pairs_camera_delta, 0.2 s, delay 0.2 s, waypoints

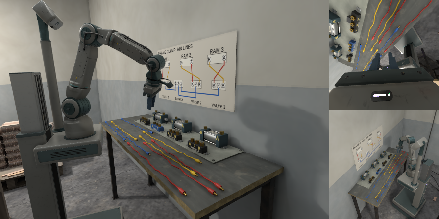R -71 -20 956, -14 85 51, -39 43 -82, 23. Base. Camera 429, -4 -98 -20

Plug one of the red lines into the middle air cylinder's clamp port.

position x=+6 y=-26 z=+43 rotation rx=+6.6 ry=+14.1 rz=+17.0 | base forward=+0 left=+0 turn_left=+0.0
